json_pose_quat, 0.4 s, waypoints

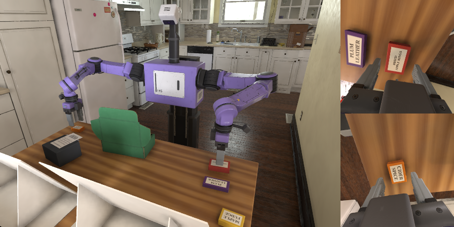R 468 -417 58, 1 1 -100, 100 7 1, 61. L 474 396 59, 0 0 -100, -99 -15 0, 74. Base. Camera 1225 524 582, -83 -39 -41, -42 91 -1
{"right": {"position": [0.468, -0.417, 0.058], "rotation": [0.000, 0.681, 0.732, 0.004], "gripper": 0.061}, "left": {"position": [0.474, 0.396, 0.059], "rotation": [0.001, -0.759, 0.651, -0.001], "gripper": 0.074}, "base": [0.000, 0.000, 0.000]}

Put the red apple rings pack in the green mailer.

{"left": {"position": [0.474, 0.396, 0.017]}}
